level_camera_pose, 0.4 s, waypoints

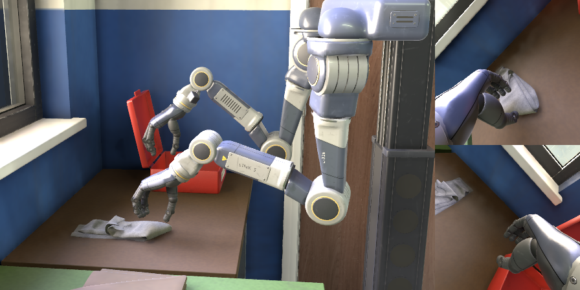R -156 408 1594, 0 100 0, -100 0 -9, 40, tips 15 19 124, 21 74 125, 4 75 125, -13 75 121, -27 77 109. L -152 504 1337, -13 99 5, 92 14 -36, 43, tips 15 -18 124, 21 -76 125, 4 -76 125, -12 -76 122, -27 -77 109. Base. Camera 1362, 0 24 97, 100 0 0
R461602649500600500400500491040t500500500i500500500m500500500r500500500l500500500 L462626584487599505592514464043t500500500i500500500m500500500r500500500l500500500 B500500500

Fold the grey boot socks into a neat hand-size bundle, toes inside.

L462636585487599504594514468043
